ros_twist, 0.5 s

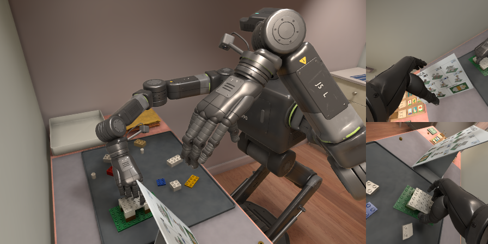R 589 -5 77, -7 0 -100, 3 100 -1, 46, tips 15 5 122, 15 89 123, 7 44 74, -10 40 65, -21 39 59. L 525 259 397, 0 0 -100, -100 0 0, 96, tips 15 12 123, 21 -106 124, 4 -106 125, -13 -107 122, -28 -104 102. Base. Camera 782 546 656, -48 -73 -48, -84 54 2

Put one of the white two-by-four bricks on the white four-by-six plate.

right_twist: {linear: {x: -0.033, y: -0.020, z: 0.018}, angular: {x: 0.00, y: -0.01, z: 0.02}}
right_gripper: {position: 0.046}
right_thumb: {thumb_x: 0.000, thumb_y: 0.000, thumb_z: 0.000}
right_index: {index_x: 0.000, index_y: 0.000, index_z: 0.000}
right_middle: {middle_x: 0.000, middle_y: 0.000, middle_z: 0.000}
right_ring: {ring_x: 0.000, ring_y: 0.000, ring_z: 0.000}
right_little: {little_x: 0.000, little_y: 0.000, little_z: 0.000}
left_twist: {linear: {x: 0.000, y: -0.001, z: 0.000}, angular: {x: 0.00, y: 0.00, z: 0.00}}
left_gripper: {position: 0.096}
left_thumb: {thumb_x: 0.000, thumb_y: 0.000, thumb_z: 0.000}
left_index: {index_x: 0.000, index_y: 0.000, index_z: 0.000}
left_middle: {middle_x: 0.000, middle_y: 0.000, middle_z: 0.000}
left_ring: {ring_x: 0.000, ring_y: 0.000, ring_z: 0.000}
left_little: {little_x: 0.000, little_y: 0.000, little_z: 0.000}
cmd_vel: {linear: {x: 0.000, y: 0.000}, angular: {z: 0.000}}
